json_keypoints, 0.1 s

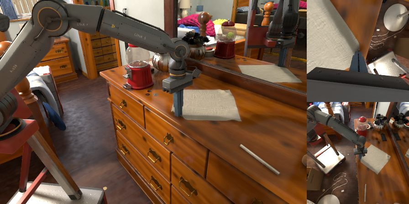R 763 192 854, 3 -5 -100, -65 -76 2, 2. Camera 785 -546 1328, -15 86 -49, 99 15 -4
{"arm": {"points": [758.8, 198.5, 973.9, 770.0, 200.8, 853.9, 755.7, 184.1, 854.3]}}

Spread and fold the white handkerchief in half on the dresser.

{"arm": {"points": [743.1, 217.0, 972.5, 764.8, 202.5, 855.0, 755.5, 185.0, 857.1]}}
